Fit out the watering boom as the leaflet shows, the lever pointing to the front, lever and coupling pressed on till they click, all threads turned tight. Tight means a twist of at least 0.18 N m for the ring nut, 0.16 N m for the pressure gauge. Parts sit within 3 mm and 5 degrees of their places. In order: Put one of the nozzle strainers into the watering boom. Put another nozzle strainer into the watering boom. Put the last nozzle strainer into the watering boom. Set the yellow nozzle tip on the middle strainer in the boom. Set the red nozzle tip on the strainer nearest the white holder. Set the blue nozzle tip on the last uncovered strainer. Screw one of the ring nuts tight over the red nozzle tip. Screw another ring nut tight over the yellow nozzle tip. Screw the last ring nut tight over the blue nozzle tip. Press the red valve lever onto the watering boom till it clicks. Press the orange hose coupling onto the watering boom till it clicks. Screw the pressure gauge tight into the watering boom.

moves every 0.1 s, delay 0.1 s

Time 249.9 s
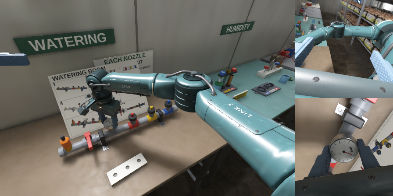C537 R458615353500600500418500557049e527553324 L445529301598506521521499402110e393592256

R500500500501556500500
R500500500501556500500
R500500500501556500500
R500500500501556500500
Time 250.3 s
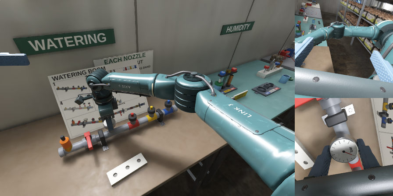C537 R458615353500600499484501599049e527554324 L445529301598506521521499402110e393592256

R500500500501556500500
R500500500501556500500
R500500500501556500500
R500500500502556500500
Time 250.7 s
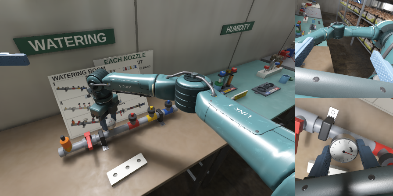C537 R458615353499600499552501585049e527554324 L445529301598506521521499402110e393592256

R500500500502556500500
R500500500501556499500
R500500500501556499500
R500500500501556499500
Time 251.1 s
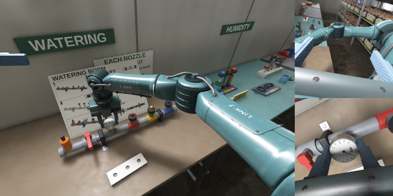C537 R458616353499600499598501521049e528555324 L445529301598506521521499402110e393592256

R500500500501556499500
R500500500501556499500
R500500500501556499500
R500500500501555499500
